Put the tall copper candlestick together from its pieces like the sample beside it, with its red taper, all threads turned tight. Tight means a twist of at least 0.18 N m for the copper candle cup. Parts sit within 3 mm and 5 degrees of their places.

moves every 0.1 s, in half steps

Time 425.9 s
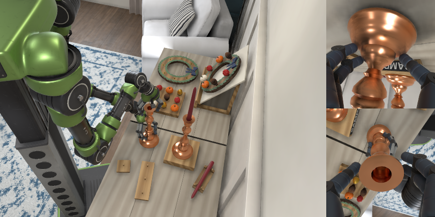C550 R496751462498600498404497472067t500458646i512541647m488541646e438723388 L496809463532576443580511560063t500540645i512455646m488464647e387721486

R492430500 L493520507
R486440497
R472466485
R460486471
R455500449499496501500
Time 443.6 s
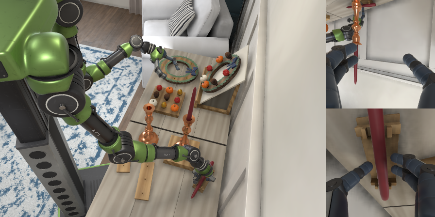C550 R568810401518598511416509554029t500478644i512524646m488524646e466717387 L521729510559543432577495564076t500547646i512454647m488455647e406723485

hold
hold
R496498498
R496496498
hold
hold
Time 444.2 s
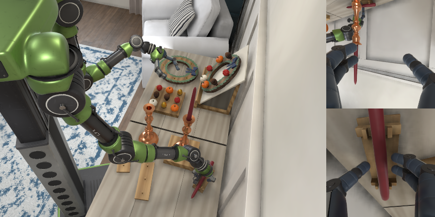C550 R568810400518598511416509554035t500474645i512525646m488525646e466717387 L521729510559543432577495564076t500547646i512454647m488455647e406723485

R497498500
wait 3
Rt500505500i500496500m500496500
hold
Rt500505500i500496500m500496500
Rt500505500i500496500m500496500
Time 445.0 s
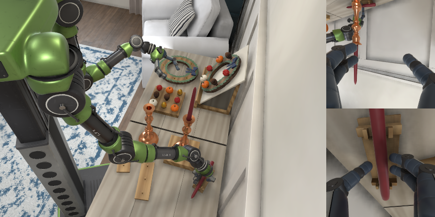C550 R569810400518598511416509554028t500478645i512522646m488522646e466717387 L521729510559543432577495564076t500547646i512454647m488455647e406723485

Rt500505500i500496500m500496500
Rt500505500i500496500m500496500
Rt500505500i500496500m500496500
Rt500505500i500496500m500496500
Rt500501500i500496500m500501500
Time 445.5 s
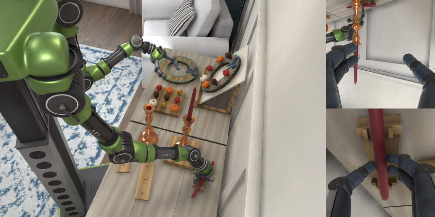C550 R569810400518598511416509554016t500484646i512517647m488518647e466717387 L521729510559543432577495564076t500547646i512454647m488455647e406723485

Rt500503498i500498499m500498499
R496498501t500509496i500494498m500493498
Rt500515493i500490496m500488496
R496484501t500515493i500488495m500488495
R496460501t500514494m500488496
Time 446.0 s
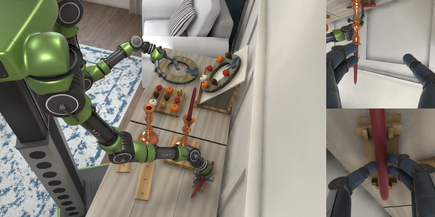C550 R569810400518598511416509554013t500487644i512517646m488517646e466717387 L521729510559543432577495564076t500547646i512454647m488455647e406723485

R496442501504504502500
R496434501510512505500
R491438502517522509500
R488444505524532511500
R481450509528536515500
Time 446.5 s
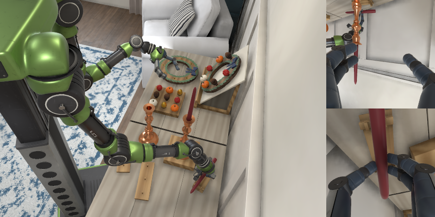C550 R568800400516597515420504560013t500487644i512516646m488517646e462718385 L521729510559543432577495564076t500547646i512454647m488455647e406723485

R474454513531538515500
R470454517532538517500
R464454520532538517500
R460454521530538518500
R455456522530538518500
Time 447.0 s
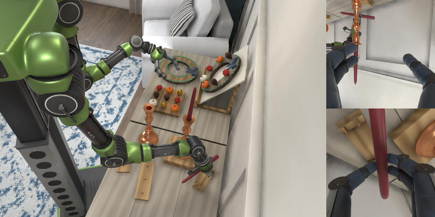C550 R563790404512593534441479578013t500487644i512516646m488517646e459720384 L521729510559543432577495564076t500547646i512454647m488455647e406723485

R452456522530536518500
R454454524530536518500
R451454523532536520500
R449454525532536520500
R448454523532536520500
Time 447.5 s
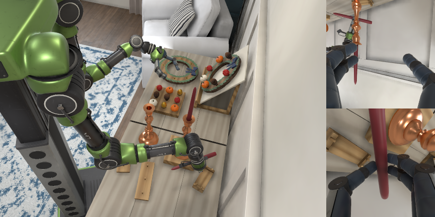C550 R554780408511586550466456583013t500487644i512516646m488517646e453721382 L521729510559543432577495564076t500547646i512454647m488455647e406723485

R447454525532536520500
R447452525532536520500t500512495i500488495m500487495
R445452526532536520500
R445450526532536520500
R445450526533536521500
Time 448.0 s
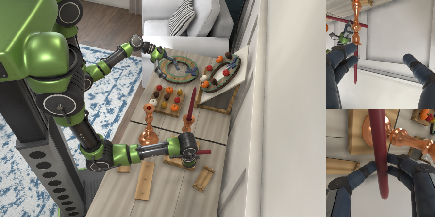C550 R544771413515575564494436577013t500487644i512516646m488517646e446722380 L521729510559543432577495564076t500547646i512454647m488455647e406723485

R445450526533536521500
R444450527532536523500
R452458522526528519500
R468472516516518512500
hold
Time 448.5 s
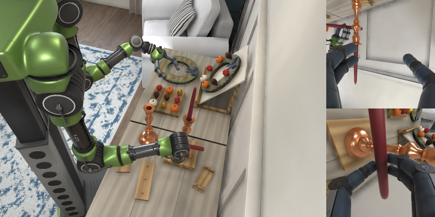C550 R535762418521564573519424562013t500487644i512516646m488517646e438723379 L521729510559543432577495564076t500547646i512454647m488455647e406723485

hold
hold
hold
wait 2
R496502504
hold
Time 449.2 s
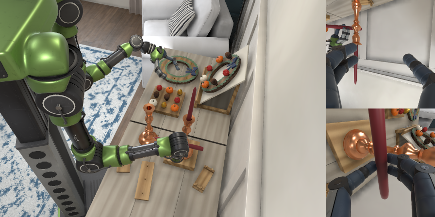C550 R534761418522564574520423560013t500487644i512516646m488517646e438723379 L521729510559543432577495564076t500547646i512454647m488455647e406723485

hold
hold
hold
R480484510510510507500
R462466518519522515500
R448452526526530519500
